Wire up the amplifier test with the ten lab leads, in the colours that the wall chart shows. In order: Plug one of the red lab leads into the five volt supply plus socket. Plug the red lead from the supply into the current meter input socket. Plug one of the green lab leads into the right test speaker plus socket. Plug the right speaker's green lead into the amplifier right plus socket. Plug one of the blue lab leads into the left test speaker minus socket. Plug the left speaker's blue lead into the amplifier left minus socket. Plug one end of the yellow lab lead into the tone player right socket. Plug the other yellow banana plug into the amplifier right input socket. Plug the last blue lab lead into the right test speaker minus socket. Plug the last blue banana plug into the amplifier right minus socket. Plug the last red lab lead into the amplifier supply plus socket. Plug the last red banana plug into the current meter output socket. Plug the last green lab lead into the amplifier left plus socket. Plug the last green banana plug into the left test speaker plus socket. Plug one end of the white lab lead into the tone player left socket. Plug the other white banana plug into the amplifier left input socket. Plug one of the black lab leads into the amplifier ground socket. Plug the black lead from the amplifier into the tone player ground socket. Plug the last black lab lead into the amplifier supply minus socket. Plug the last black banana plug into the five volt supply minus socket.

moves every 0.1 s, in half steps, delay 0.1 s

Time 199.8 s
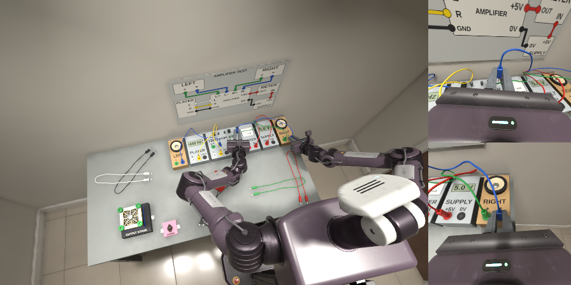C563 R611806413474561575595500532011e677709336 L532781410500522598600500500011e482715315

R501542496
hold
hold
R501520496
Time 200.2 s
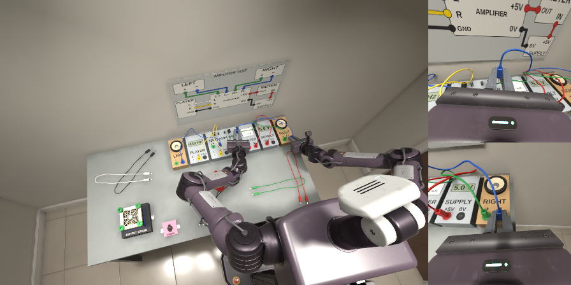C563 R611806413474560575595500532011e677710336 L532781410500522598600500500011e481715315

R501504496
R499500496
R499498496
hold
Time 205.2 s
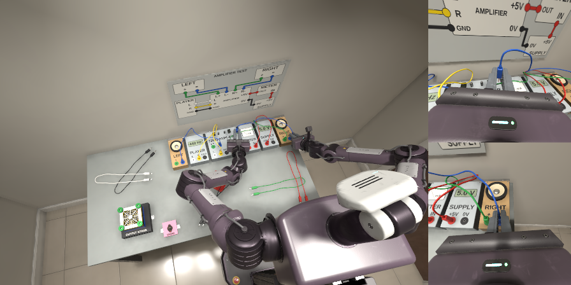C563 R610801415475563573594500533009e680706335 L532781410500522598600500500011e481714315

hold
hold
R501494492
R505492482
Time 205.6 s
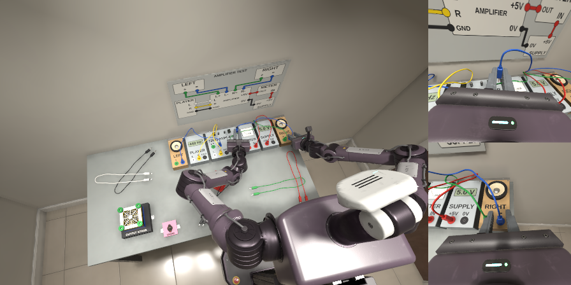C563 R610801414474564573594500533026e680706335 L532781410500522597600500500011e481715315

R509488469
R513482453
R500470443e522480487 L501504494500498500500
R476454444 L501512490
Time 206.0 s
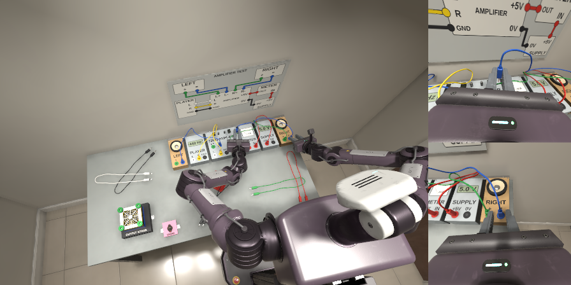C563 R612799408474564573594500533026e684704332 L532781410500522598600500500011e481714315

R449444464 L505522481500498500500
R424444493 L509530467500498500500
R422450506 L506540471
R447462500 L501552492500498500500
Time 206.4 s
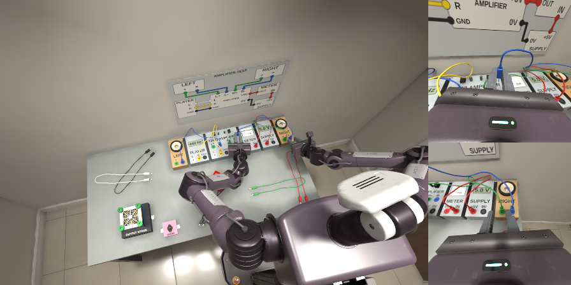C563 R602788401474564573594500533026e685701333 L534786406498522597600500502011e484718314

R473476492 L499552508
R491488491 L498536512
L499522510
L497512506
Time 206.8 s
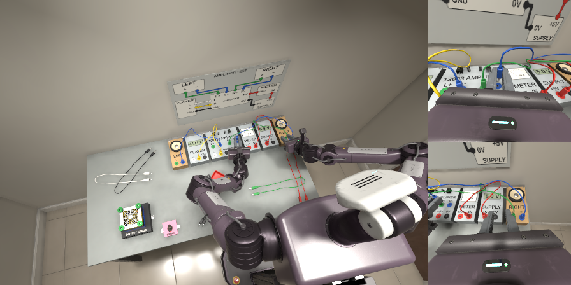C563 R594782401475564573594500533026e682701335 L533796407497522597600500503011e490724313

L498504502
L498502500
hold
hold
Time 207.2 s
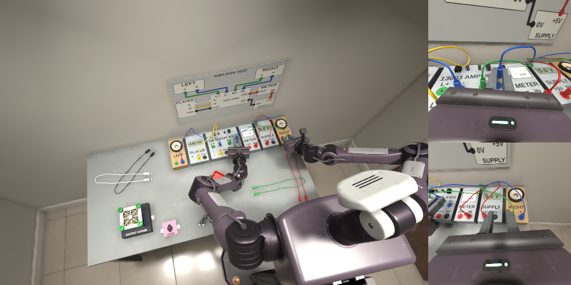C563 R595782401474564573594500533026e683701335 L533798408497523597600500503011e492726313

hold
hold
L498504498
L496510497
L499510496
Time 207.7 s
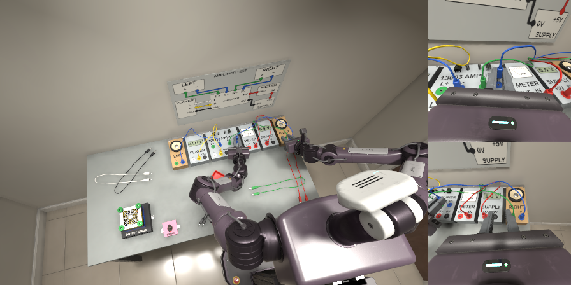C563 R595782401474564573594500533026e683701335 L533799408497523597600500503011e492726312

L500508498
L500508498
L498510498
L498510498
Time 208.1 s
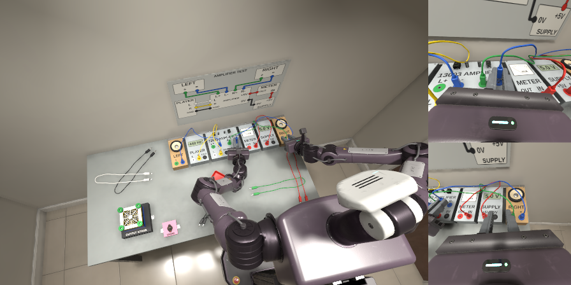C563 R595782401474564573594500533026e683701335 L533802408497523597600500503011e494728312

L501508496
L499504496
hold
hold
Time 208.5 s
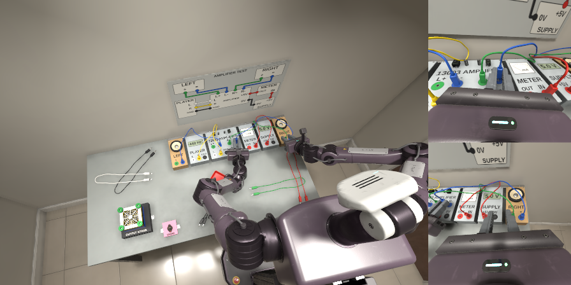C563 R595782401474564573594500533026e683701335 L533803408497522597600500503011e495729311

L498512498
L498520498
L498522498
L498524498
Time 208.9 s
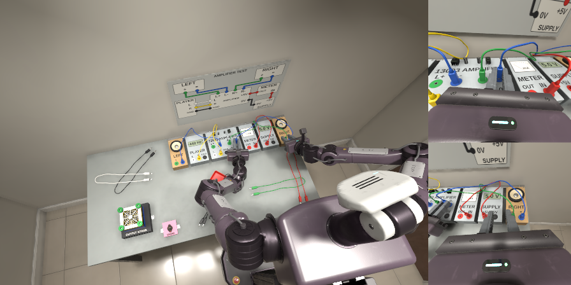C563 R595782401474564573594500533026e683701335 L533805408497522598600500503011e497730311

R498500500 L498522498
L498520498
hold
hold
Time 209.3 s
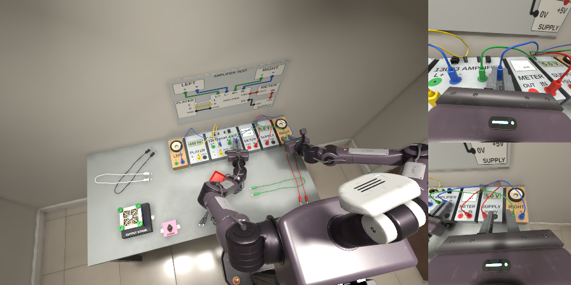C563 R595782400474563573594500533026e682701335 L533806408497520598600500503011e500732310

L498512498
L498504498
L498498498
L498494498
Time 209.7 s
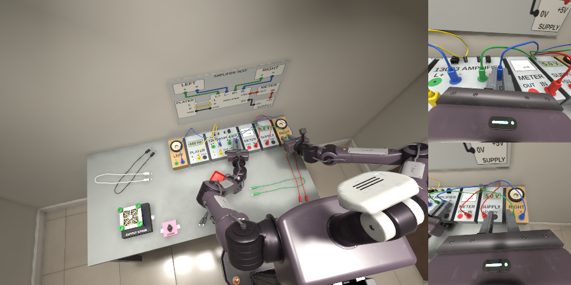C563 R595782401474564573594500533026e682701335 L533806408497521598600500503011e499731311

hold
hold
hold
hold
L498494498502498500516
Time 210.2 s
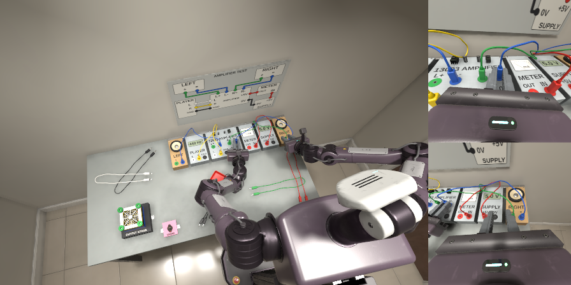C563 R595782401474564573594500533026e683701335 L533806408497523597600500503011e497730311

hold
hold
hold
hold
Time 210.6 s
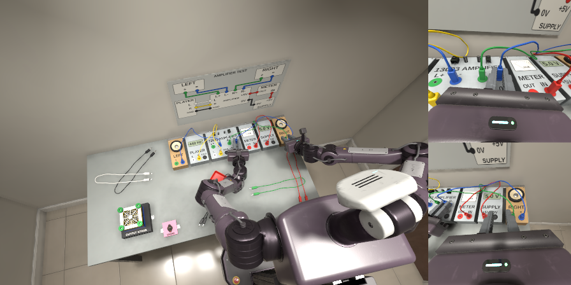C563 R595782401474564573594500533026e683701335 L533805409496522597600500504019e497730311

hold
L501500496
R501502494498500500500 L499496492
R506504489494498501500 L498494484500502500500
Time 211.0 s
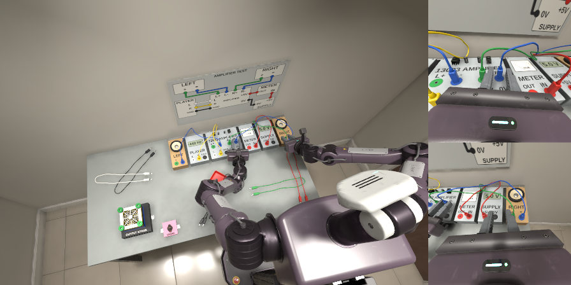C563 R595782401474564573594500533026e683701335 L533805408496522597600500504027e497730311

R513508482488496500500 L499488467498504500500
R520514473482494501500 L501482452496506497500
R526518461475492502500 L509478439493516493500
R531518454475488504500 L516476434488526488500
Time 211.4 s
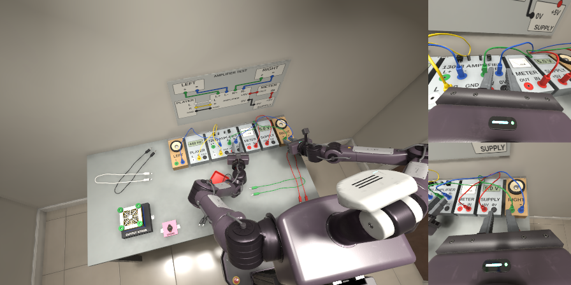C563 R598785396471571564593505536026e685699333 L534803400501525597600498499027e491728310

R529516456479486505500 L520478436478530485500e419452476
R524514461483486506500 L525482443472530486500e420450466
R521510467483488506500 L528484448468530487500e431444473
R523510467483488504500 L530484450464530486500
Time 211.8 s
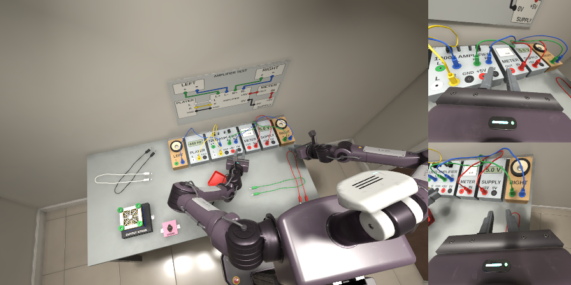C563 R604789387463579549589515544026e691696327 L538798387524540588597487479027e474718305

R523508467485488504500 L532486450462528486500
R524506463483490504500 L536486449461526490500
R526506459480492501500 L541484443458522494500
R529504458478492499500 L543484442454516499500
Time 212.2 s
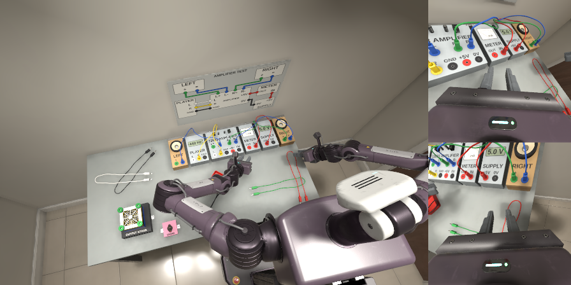C563 R610791380457583535584524548026e695693323 L546795376544560567590471467027e464705302

R531504456474496496500 L547486442453506505500
R531502454471498494500 L549486445456498512500e525470548
R531500456469500491500 L548488447459492520500
R531500456469502489500 L546488450462488525500
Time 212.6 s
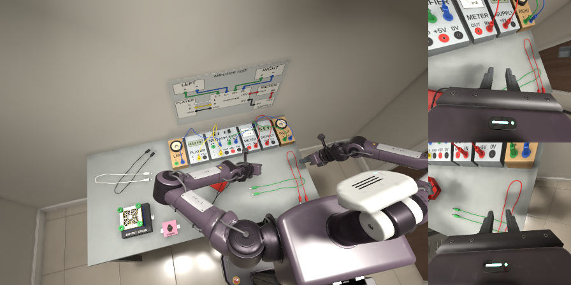C563 R616791370459590516584531545026e697690321 L556792363542580542591466475027e464697307

R529498458472504488500 L545490454464484527500
R526492459472504488500 L545490456466482527500
R524490459472504488500 L545490458466484527500
R522490461472502488500 L545492456464486525500e613492566
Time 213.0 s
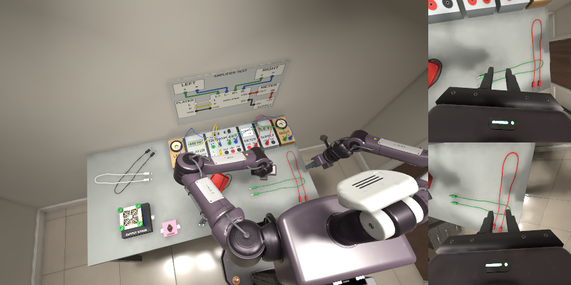C563 R623791361467594496588532535026e697689322 L566790353521595522598480493027e480696323

R522488461472502488500 L547494455460486522500e611492553
R520486463474500488500 L547494455459488520500e605498538
R517488466477500490500 L545494456460492512500e593490528
R515488470481500495500 L538494463463496507500e580478522
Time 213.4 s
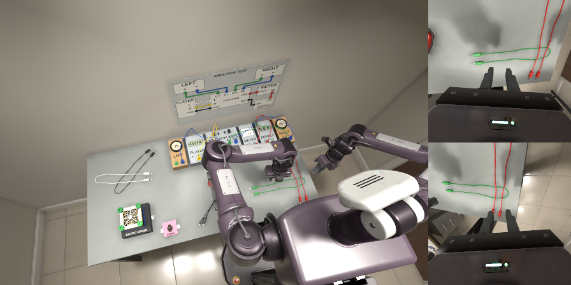C563 R628788353474594477591531528026e695688325 L577789344504600494600496506027e503695334

R510490477484498496500e490494515 L527494472469498503500e560476515
R505492482488498496500 L519496479478498501500e543482509
R502494488 L510498485486500500500e528486504
R501496492498500500500 L505498491492500499500e518494503
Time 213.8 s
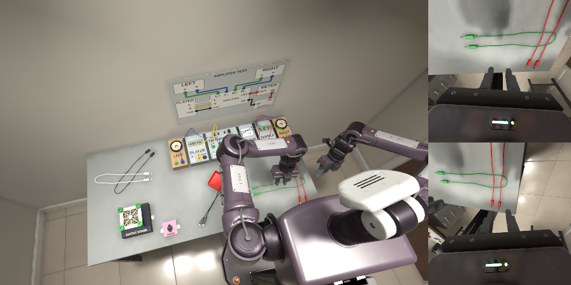C563 R630787349477592467592532525026e693687327 L583788339502596473600500508027e516691337

Le510498501
hold
L498500498
hold
hold
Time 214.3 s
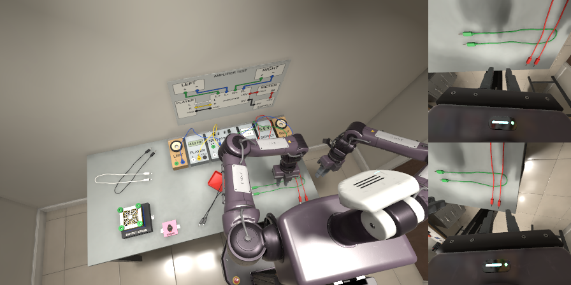C563 R630786349477591466592532524026e693687327 L583788338502596471600500508027e518690337

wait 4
B498497499
B492487497
B485474494
L507498495 B479464492
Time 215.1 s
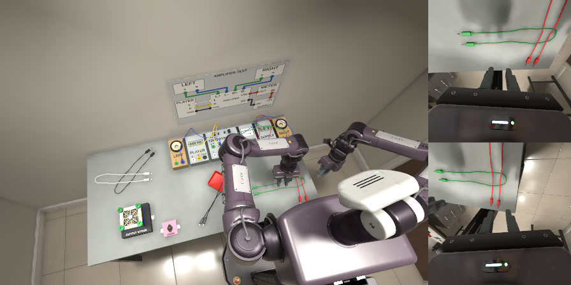C563 R632786348477591466592532524026e696687326 L585788337503596471600500508027e521690337

B476459490
B476460491
B480467492
R488498502 B487478495
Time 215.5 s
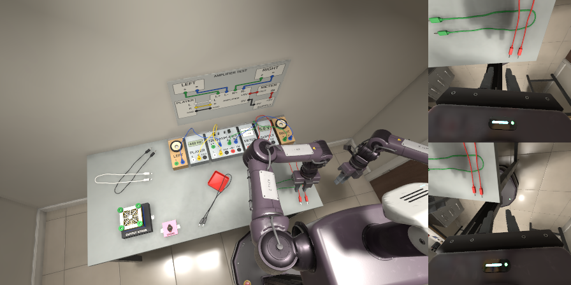C563 R652786340476591467592532522026e717687315 L604788331501596471600500505027e542690331

B495492498
hold
hold
hold
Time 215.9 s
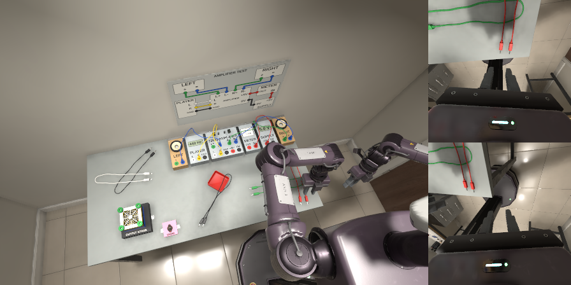C563 R661786336476591467592532521026e723688313 L613788328501596471600500504027e547690329

hold
hold
hold
hold
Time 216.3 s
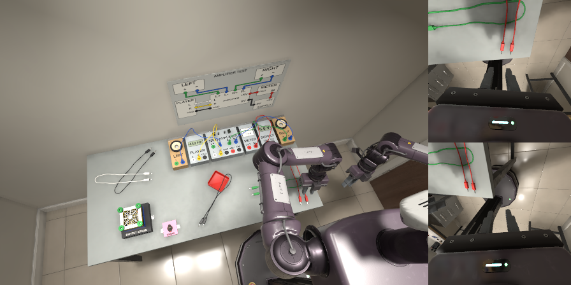C563 R661786336476591467592532521026e723687312 L613788328501596471600500504027e548690330

hold
hold
L500522500500496500500
L504548501498492500500
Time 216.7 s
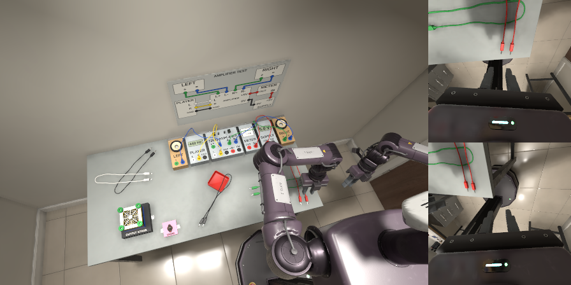C563 R660786337476591467592532521026e723687313 L613788328501596471600500504027e548690330

L504576501498492500500
L502594502498492500500
L500594502
L498582500500496498500
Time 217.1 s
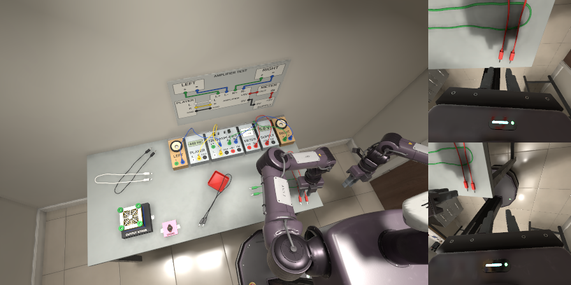C563 R661786336476591467592532521026e723687312 L614804329503595469599501510027e553699327

L498560498
L498540498
L500522498
L498512498
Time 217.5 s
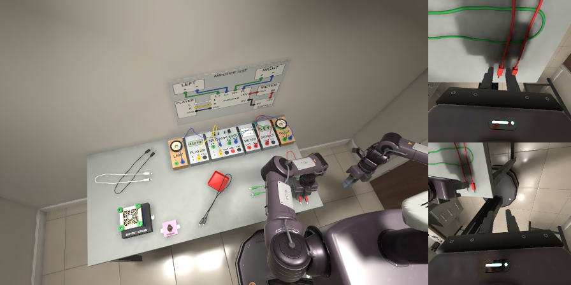C563 R661786336476591467592532521026e723687312 L614818329504595469599500512027e558708324

L498506500
L498502498
hold
hold
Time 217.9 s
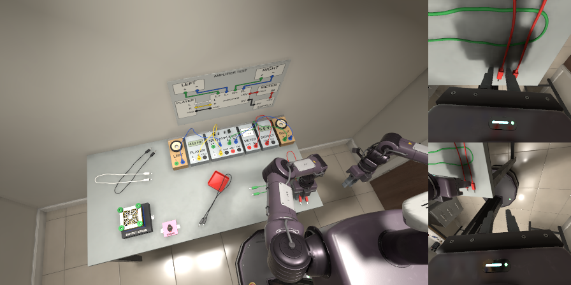C563 R661786336476591467592532521026e723687312 L614820329504595469599500512027e559709323

L498500498500500500473
hold
hold
hold
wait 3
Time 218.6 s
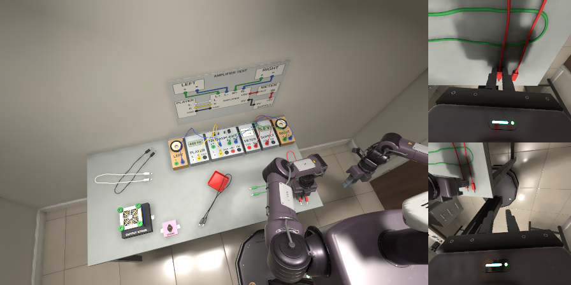C563 R661786336476591467592532521026e723687312 L614820329504595469599500512011e559709323

hold
L496496497
L494486497
L490470497
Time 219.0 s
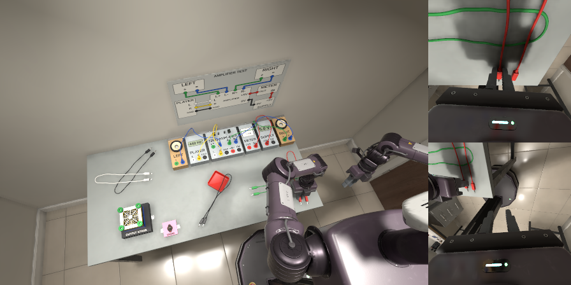C563 R661786336476591467592532521026e723687312 L614820329504595469599500512011e558708323

L482452497
R487502494500500498500 L466438497498498498500
R469510489499498494500 L450428498499494494500
R446516484498498490500 L427428499501494492500e398448507
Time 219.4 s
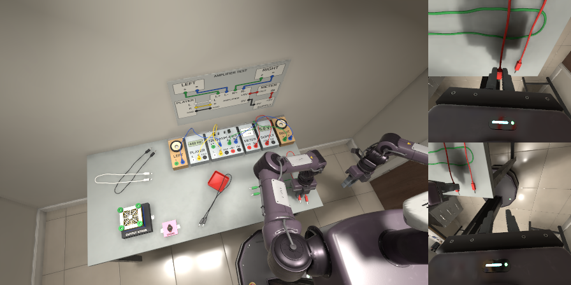C563 R660787336476591467593532521026e722688313 L610810329505595469599499512011e550703326

R420520478492500485500 L405436500505494493500e384448493
R403524475492500483500 L393448502511496494500
R393526474495500481500 L388456505519500493500
R399530475501494480500e388528572 L394462504521500493500
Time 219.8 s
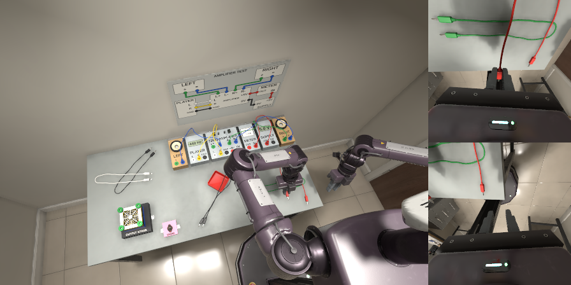C563 R641792332487592462596521520026e710694326 L588795331512596476598492516011e523692324

R416536479507488479500e379516565 L409464502521500495500
R440540485509486481500e390516546 L429468501517500496500
R463540490508488485500 L455476501510498498500
R482534495506492489500 L478486499506498499500
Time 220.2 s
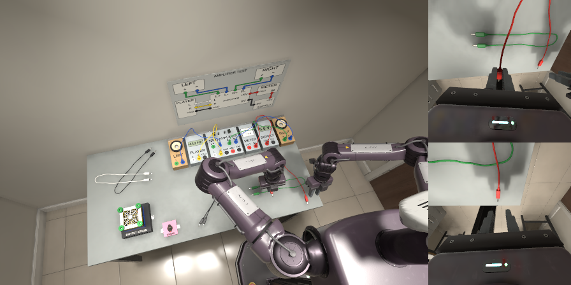C563 R624801328505594466596506528026e686699339 L569788332516598490598485515011e501684313

R494524497503496492500
R500514498 L502498500
R500506498500500498500
R500502498
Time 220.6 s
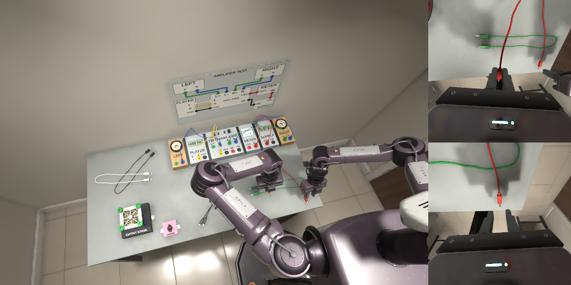C563 R622805328510594468595500531026e677702341 L567787332517598492598485515011e497682310

hold
hold
hold
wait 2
R502500498 L502500498
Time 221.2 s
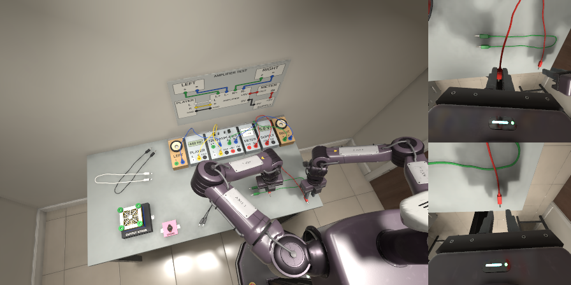C563 R622806328511594467595500531026e676703341 L567787332517598492598485515011e497682310

R504500499 L504500499
hold
L502498498
hold
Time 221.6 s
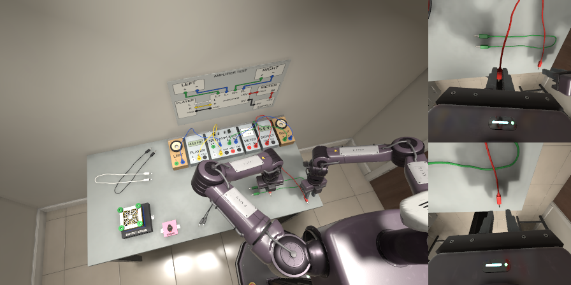C563 R622806328511594467595500531026e677703341 L568787332517598492598485515011e498682310

hold
R500508498494502499500
R500518498486502496500e469506503
R500532498482502495500e450506507
R500540502482504495500
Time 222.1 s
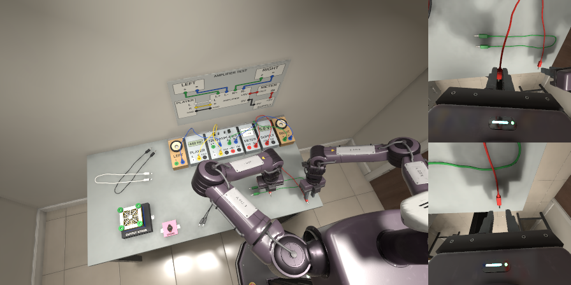C563 R622809328512591461595500530026e674704341 L568787332517598492598485515011e498682310

R502540500486504496500
R502532498
R503520496
R500510498
